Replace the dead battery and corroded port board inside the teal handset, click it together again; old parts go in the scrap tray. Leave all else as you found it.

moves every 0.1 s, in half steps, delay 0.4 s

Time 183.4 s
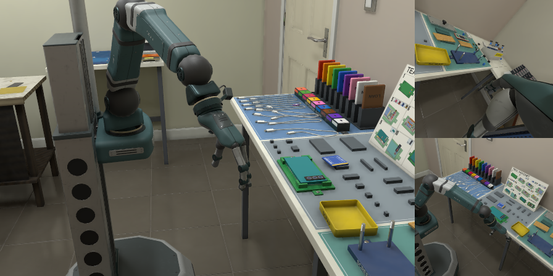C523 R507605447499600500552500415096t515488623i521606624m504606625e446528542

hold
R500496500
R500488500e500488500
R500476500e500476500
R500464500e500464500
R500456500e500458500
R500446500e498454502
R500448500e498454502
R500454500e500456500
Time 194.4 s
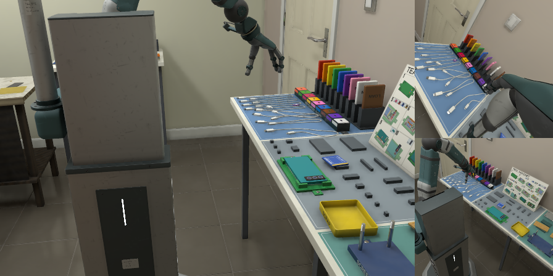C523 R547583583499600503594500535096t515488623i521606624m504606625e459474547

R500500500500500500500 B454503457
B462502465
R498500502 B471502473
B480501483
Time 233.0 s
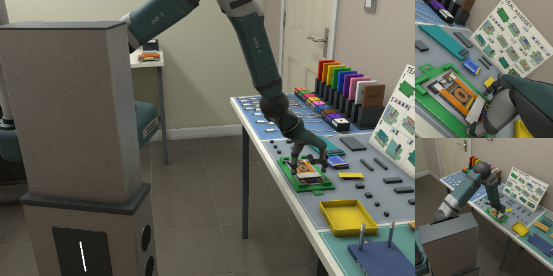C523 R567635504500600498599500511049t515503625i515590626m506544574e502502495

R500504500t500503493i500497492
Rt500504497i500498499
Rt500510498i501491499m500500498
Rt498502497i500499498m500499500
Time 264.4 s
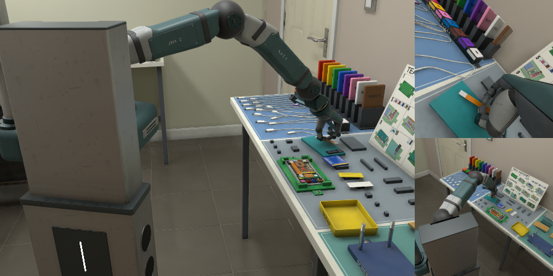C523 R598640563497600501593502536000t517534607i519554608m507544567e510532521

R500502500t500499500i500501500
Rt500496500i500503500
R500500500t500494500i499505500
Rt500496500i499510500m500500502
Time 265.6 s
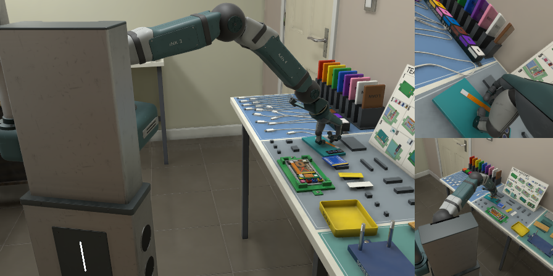C523 R598642563498600502593502536009t517530607i518564608m506544573e510534521

R500486500
R498474498
R492460489500500500500t500502499i500497499m500500499
R482456477t500500499i500499500m500500501
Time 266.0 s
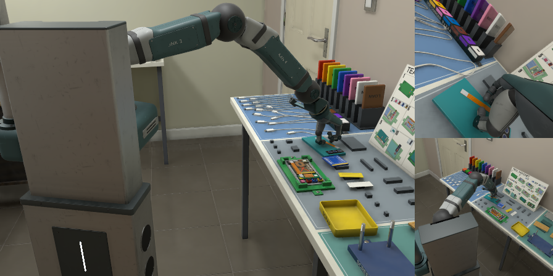C523 R598642563498600502593502536008t517531607i518564608m506543574e510534521

R466468457500504498500t500502499i500498499m500501500
R453484437500506498500t500499500i500499500m500500501
R445496426500508500500t500500501
R442500423500510500500
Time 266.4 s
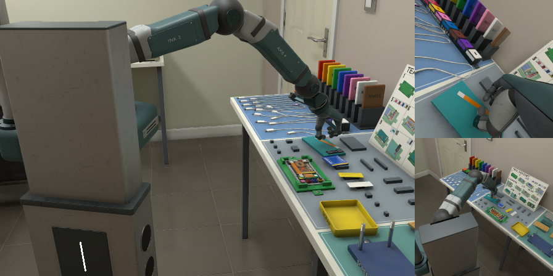C523 R597636561498600502593501536006t517532606i518563608m506543573e509529521

R440500421500510500500
R439500419500510498500
R439500419500510498500
R439500419500512500500
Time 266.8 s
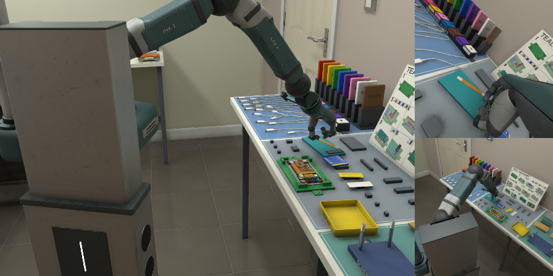C523 R587633549499600502595500532006t517532606i518562608m506543574e506517516

R441500419500512500500
R442502423500512500500
R450506432498510500500
R462512446498508500500
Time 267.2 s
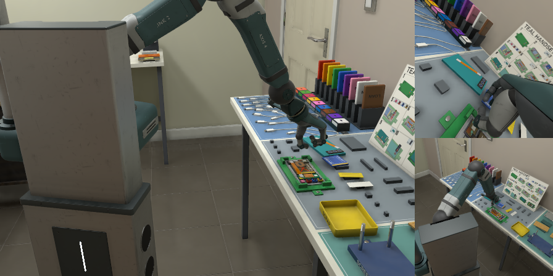C523 R574633532501600502597498524006t517532607i518562608m506543574e503507509

R478520467500506500500
R491524485
hold
R500506498
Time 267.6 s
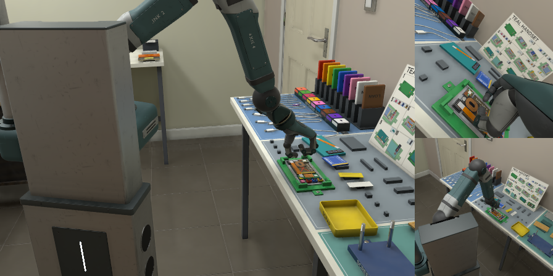C523 R563634518502600502599498517006t517532607i518562608m506543574e500501502

hold
hold
R502510500
R502520500500502500500
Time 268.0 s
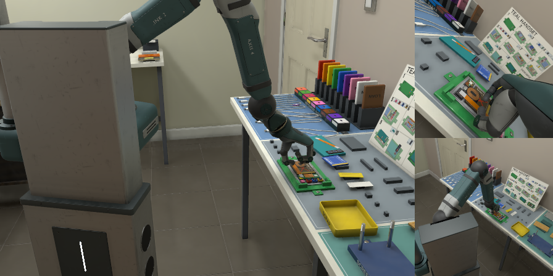C523 R561637515502600502599498515006t517532607i518562608m506543574e502503500

R502522500
R500520500502502500500
R500512500
hold
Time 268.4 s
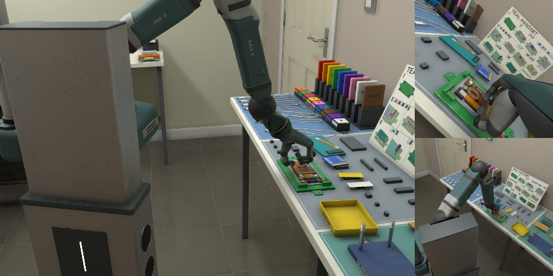C523 R561639515502600502599498514006t517532607i518562608m506543574e502504500

R500506500t500504500i500495500
hold
Rt500502500
Rt500498500i500496500
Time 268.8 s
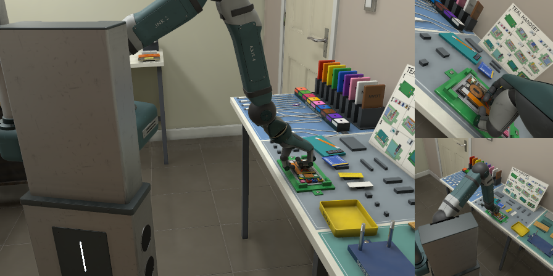C523 R562642515502600503599497513005t517532606i518562608m506543574e504507501

Ri500496500
Ri500496501
Ri500496501
Ri500498501
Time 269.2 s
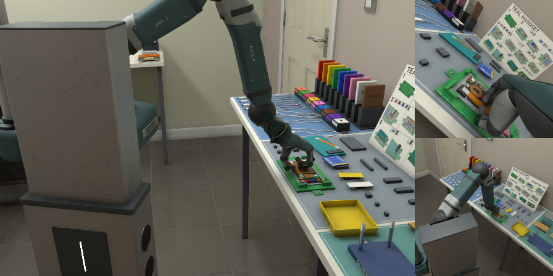C523 R562642515502600503599497513002t517533606i518557607m506543574e504507501

Rt501504499i501497499m500500499
Rt501509497i501494496m500500497
Rt502512495i502491494
R498504500t501510495m500500497
R498500498t501509496i502492496m500500497
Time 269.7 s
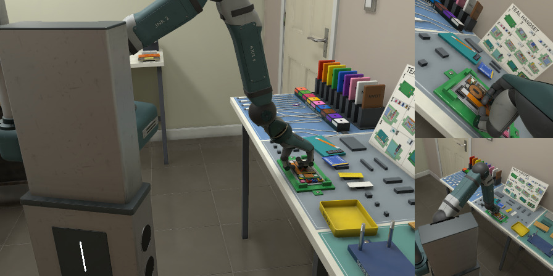C523 R562642515503600503599497513002t517531606i519553607m506543574e504507501

Rt500505498i501494497m500500497
Rt500503499i500496498
Rt500501499i499499499m500500501
Rt501499500i500501500m500500502
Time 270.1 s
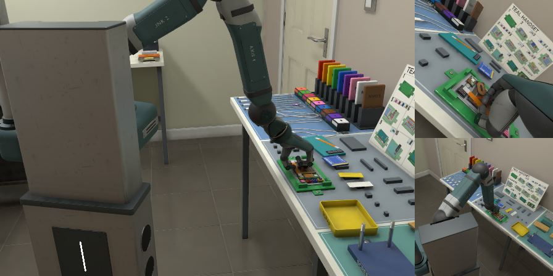C523 R562641515503600503599497513000t518535606i519554607m506543571e504507501

R498502500t501496501i500503500
Rt500494501i499504500
Rt500496501
Rt500498500
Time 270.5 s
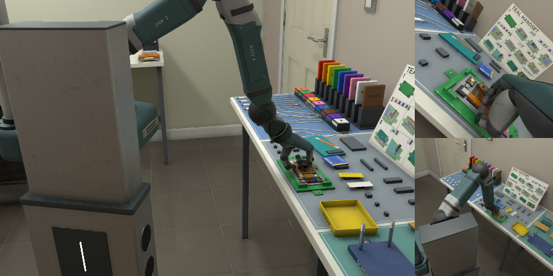C523 R562641515502600503599497513000t518535606i519554608m506543569e504506501

Rt500502499
Ri500501500
hold
Ri500501500
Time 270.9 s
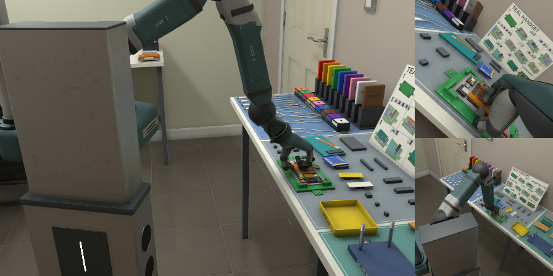C523 R562641515502600503599497513006t518530607i518558608m506543570e504506501

hold
hold
hold
hold
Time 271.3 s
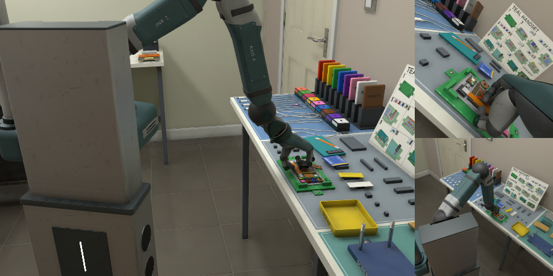C523 R562641515502600503599497513004t518532606i518559608m506543570e504506501

hold
hold
hold
hold
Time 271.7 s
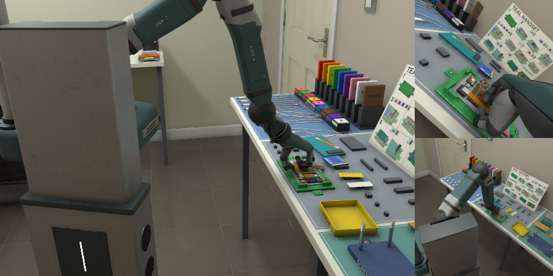C523 R562641515502600503599497513004t518532606i518559608m506543570e504506501

hold
hold
hold
Rt499504501i500495501m500500504
